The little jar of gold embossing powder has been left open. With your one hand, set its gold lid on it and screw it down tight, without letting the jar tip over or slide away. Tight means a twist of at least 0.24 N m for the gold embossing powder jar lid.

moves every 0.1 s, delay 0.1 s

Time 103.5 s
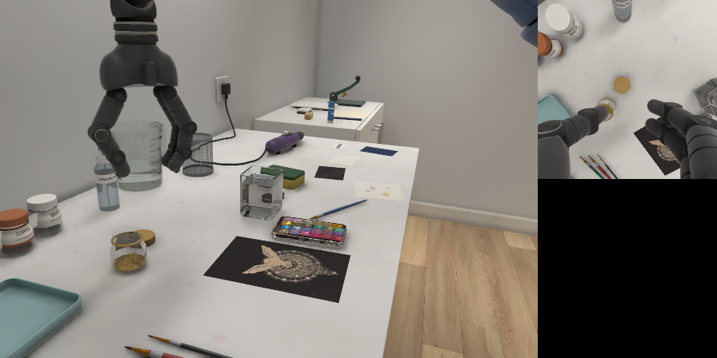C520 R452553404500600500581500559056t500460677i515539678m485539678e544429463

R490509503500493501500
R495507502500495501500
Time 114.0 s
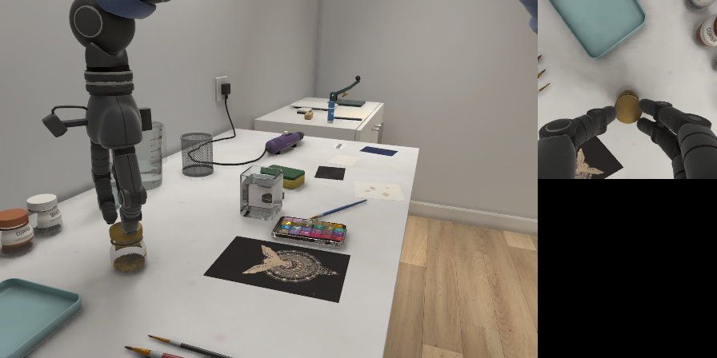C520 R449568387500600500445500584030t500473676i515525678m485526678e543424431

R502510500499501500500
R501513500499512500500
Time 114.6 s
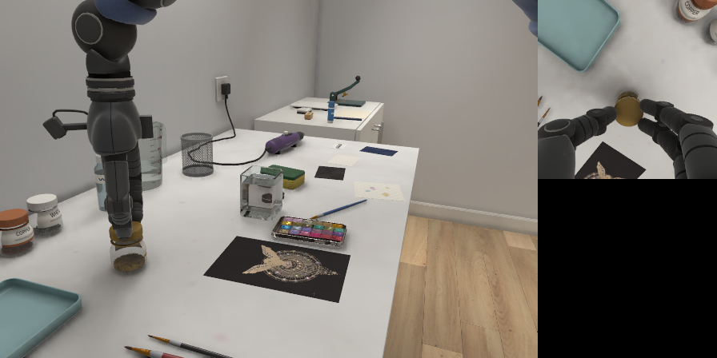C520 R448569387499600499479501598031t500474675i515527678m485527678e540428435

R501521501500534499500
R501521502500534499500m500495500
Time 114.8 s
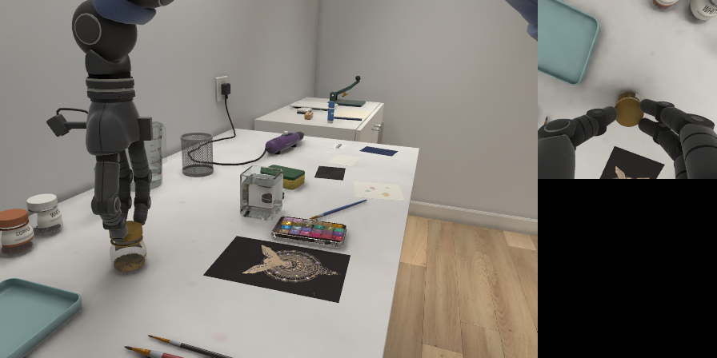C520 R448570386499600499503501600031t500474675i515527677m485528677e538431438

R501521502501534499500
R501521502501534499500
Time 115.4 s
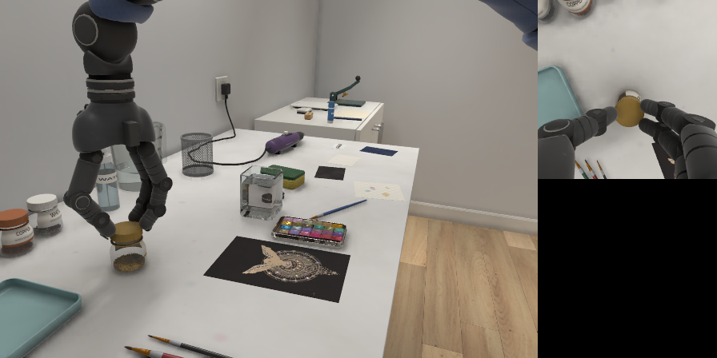C520 R448570387499600499571502571031t500474674i515528677m485528677e534439447

R502522501501534499500
R502521502500534498500
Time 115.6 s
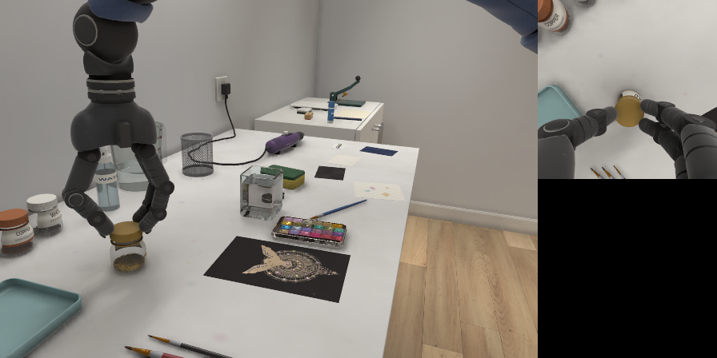C520 R448570387498600499586502551031t500474674i515528677m485528677e533442450

R502522502500533498500
R502522502501533499500
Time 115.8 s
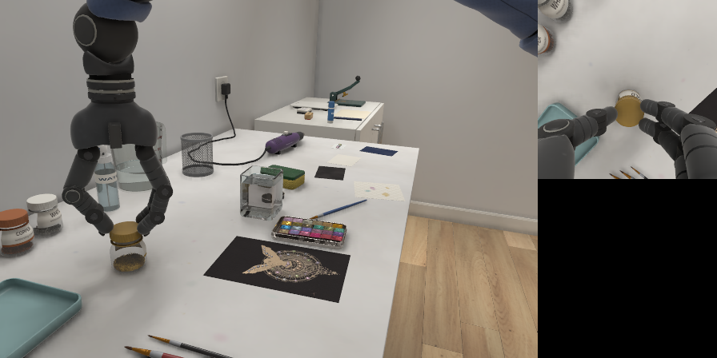C520 R448570387499600499596502528032t500474674i515528677m485528677e532445453

R502522501501534499500
R502522501500534498500
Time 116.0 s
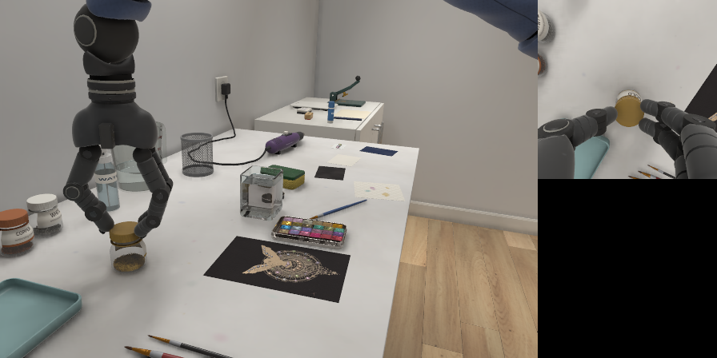C520 R448570387498600500600502504032t500474674i515528677m485528677e531448455

R502522502500534498500
R502522502500534498500
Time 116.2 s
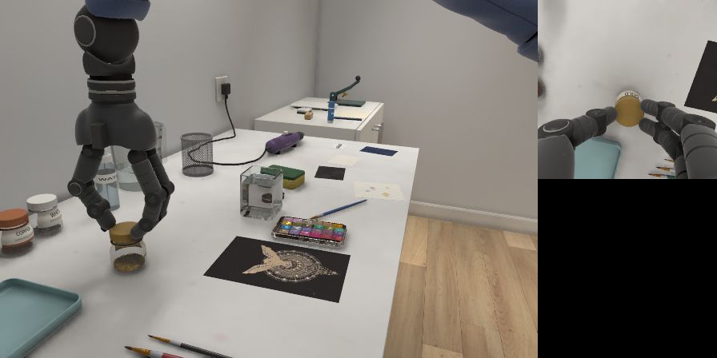C520 R448570387498600499598502479032t500474674i515528677m485528678e529451457

R502522501501534498500
R502522501501534498500
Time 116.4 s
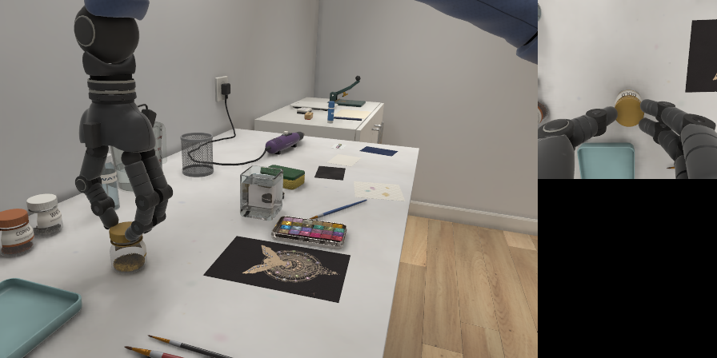C520 R448570387498600500590502456032t500474674i515528677m485528678e528455459

R502523501500534498500
R502523501500534498500
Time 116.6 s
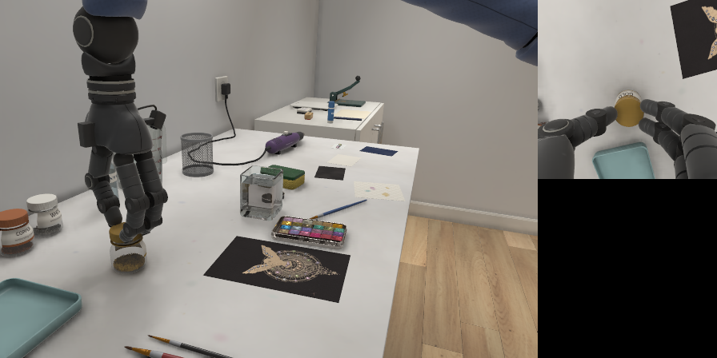C520 R448570387498600501576502435032t500474674i515528677m485528678e527457459

R502522501500534498500
R502523501500534499500
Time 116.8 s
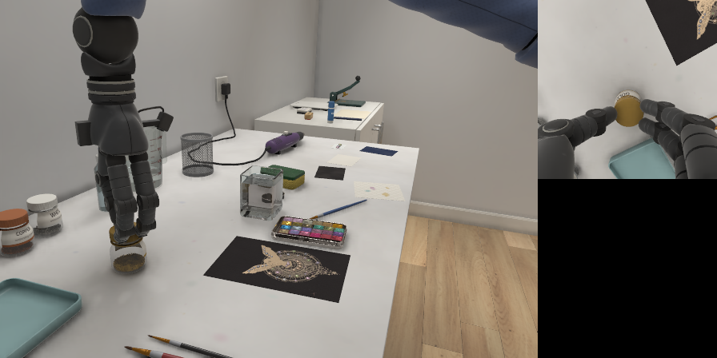C520 R448570387499600501557501418032t500474674i515527677m485528678e526460460

R502523501500534499500
R502522501499534498500
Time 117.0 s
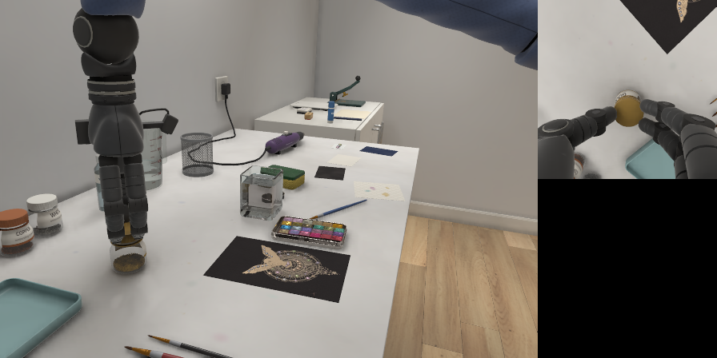C520 R448570387498600501535502406032t500474674i515527677m485528678e526463461

R502522501499534498500
R502523501500534499500
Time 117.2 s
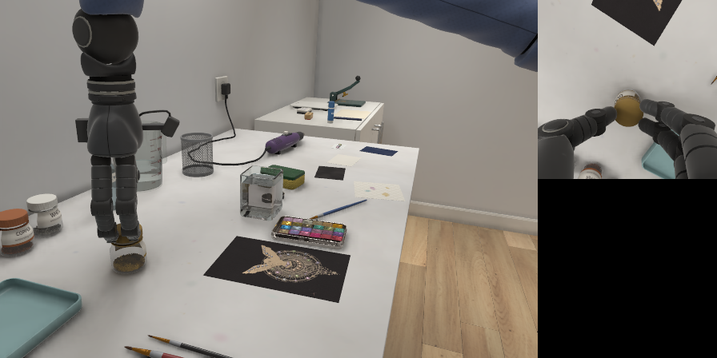C520 R448570387499600501511501401032t500473674i515527677m485528678e525466462

R501523501500533499500
R501523501499533499500
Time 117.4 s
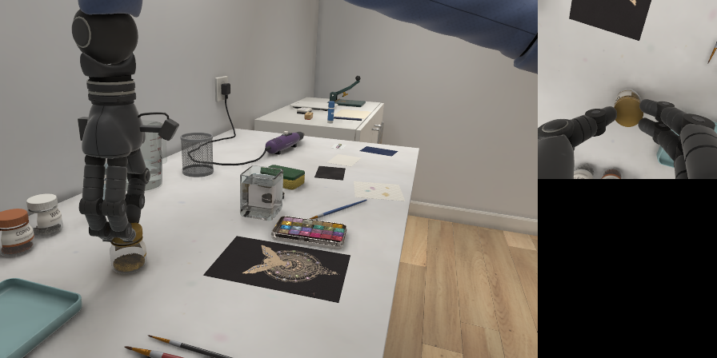C520 R448570387499600502486501401032t500473674i515527677m485528678e524468462

R502523502499534499500
R502523502499534499500
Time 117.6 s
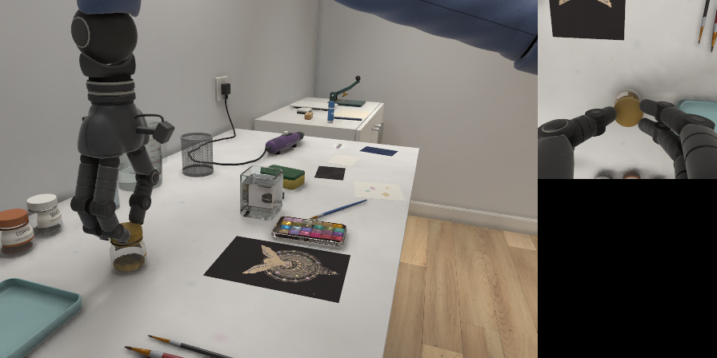C520 R449570387499600501463501407032t500473674i515527677m485528678e524471463

R501522501499534499500
R501523501500534499500
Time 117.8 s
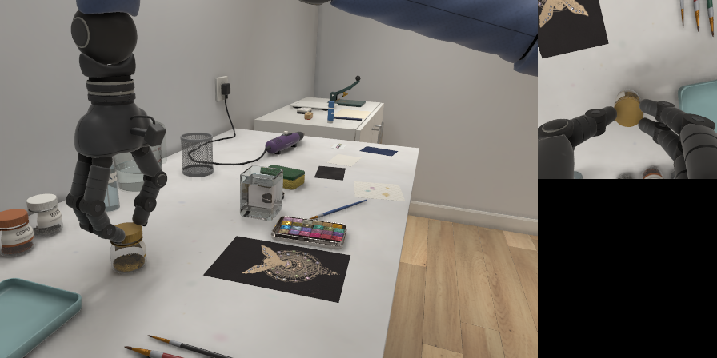C520 R449570387500600501441500419032t500473674i515527677m485528678e523473464

R502523501500532499500
R502522501500529500500
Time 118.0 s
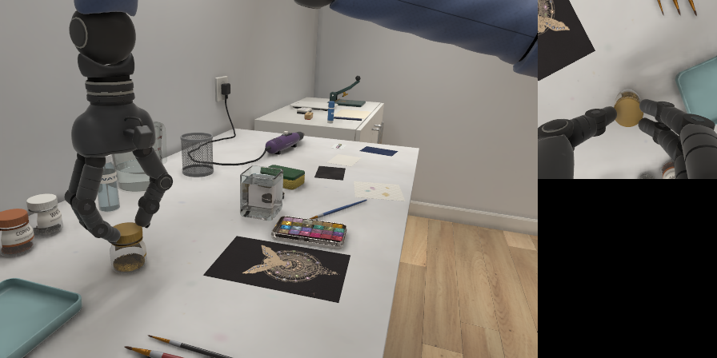C520 R449570387500600501423501436032t500473674i515527677m485528678e523475463

R501522502500524500500
R501523501500519500500
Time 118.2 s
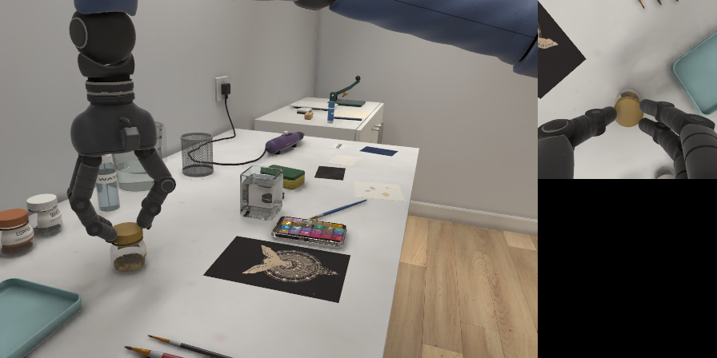C520 R449570387501600501412501452032t500473674i515527677m485528678e523475464

R501523501500512500500
R501523501499506500500
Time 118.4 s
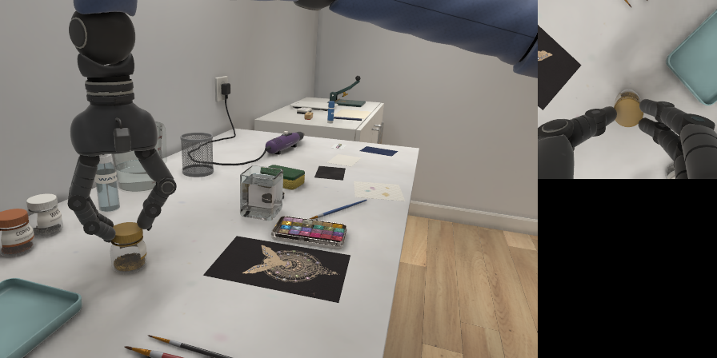C520 R449570387501600501407501462032t500473674i515527677m485528678e523475463

hold
hold
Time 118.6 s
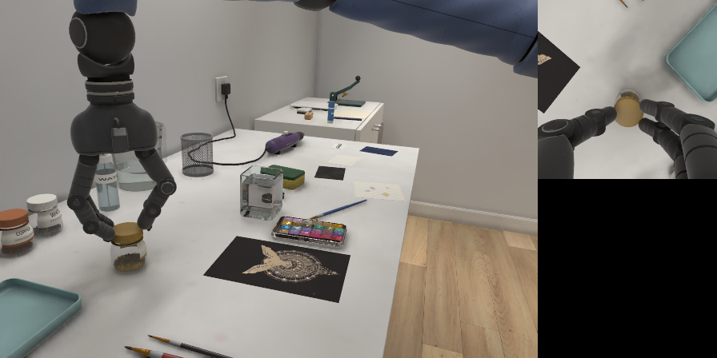C520 R449570387501600500407501464032t500473674i515527677m485528678e523476464

R501515501e501494499
R501507500t500503501i500497501m500496500e505481498
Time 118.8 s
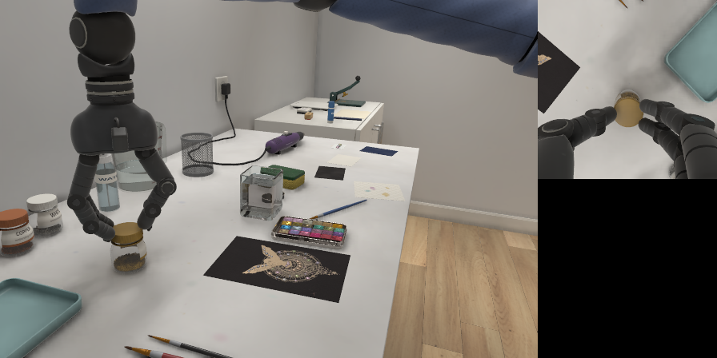C520 R449570387501600500407501464032t500473674i515527677m485528678e523476464

R502498500t500501500i500499500m500499500e506478497
R502487501500501501500t500500499i500501500m500501500e507475495
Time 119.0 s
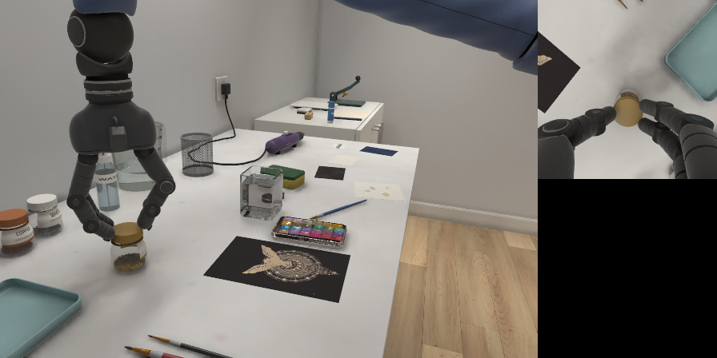C520 R449570387501600500406502465032t500472675i515526677m485527678e524470463

R502471501t500498499i500503500m500503500e512460490
R503455500t500494500i500507500m500508500e518445483
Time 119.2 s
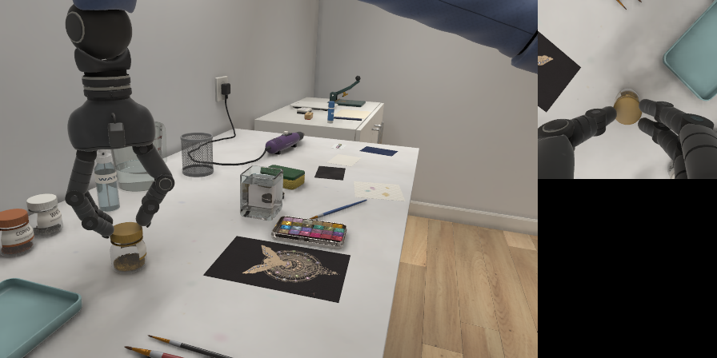C520 R448568387502600501406502465032t500473674i515526677m485528678e526464461

R504448500t500490502i500511501m500510500e523440477
R503452500t500491502m500508500e523447474
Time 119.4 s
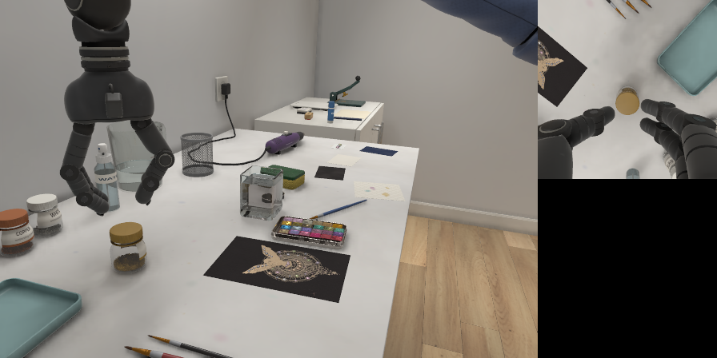C520 R449557387501600501406501465040t500469675i515530677m485532678e530451459

R501464500e515467480
R500476501t500496501i500503500e506486489
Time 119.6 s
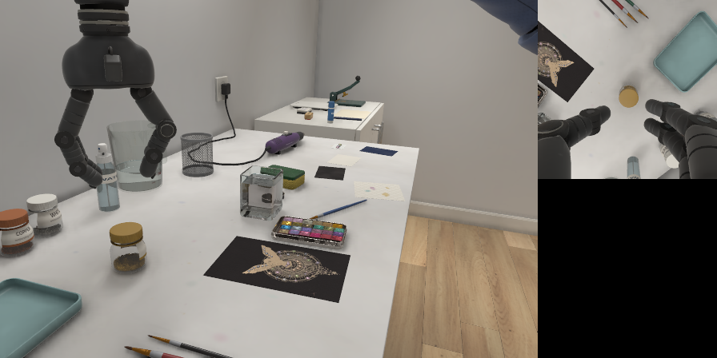C520 R449547387500600501406501465052t500463676i515536678m485537678e536438453

R500489502
hold
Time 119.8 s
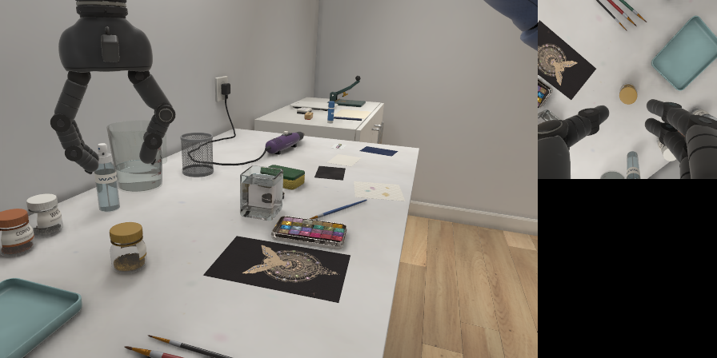C520 R449543387501600500406501465055t500461677i515538678m485538678e538434452

R502498500
hold
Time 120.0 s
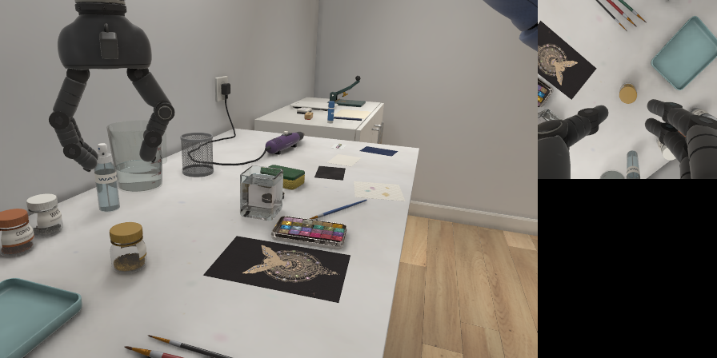C520 R449543387501600500406501465056t500460677i515538678m485538678e538434451

hold
hold
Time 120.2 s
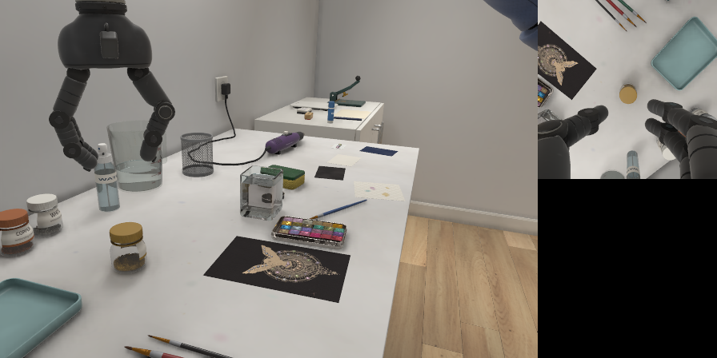C520 R449543387501600500406501465056t500460677i515538678m485538678e538434451

hold
hold
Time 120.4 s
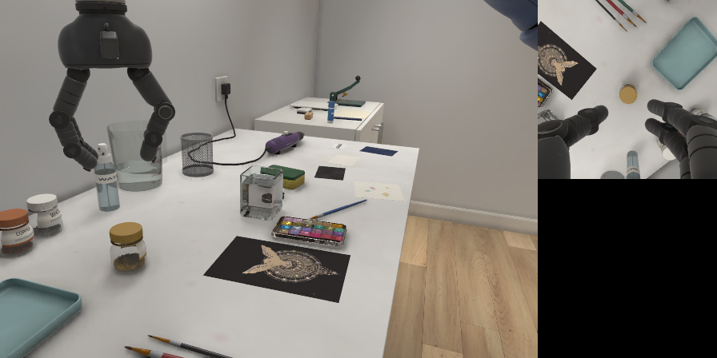C520 R449543387501600500406501465056t500460677i515538678m485538678e538434451

hold
hold
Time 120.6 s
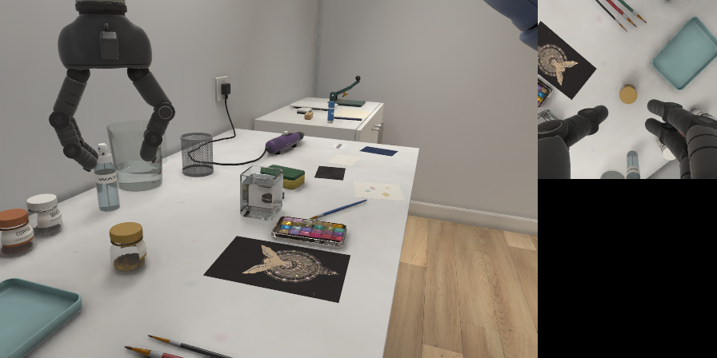C520 R449543387501600500406501465056t500460677i515538678m485538678e538434451

hold
hold
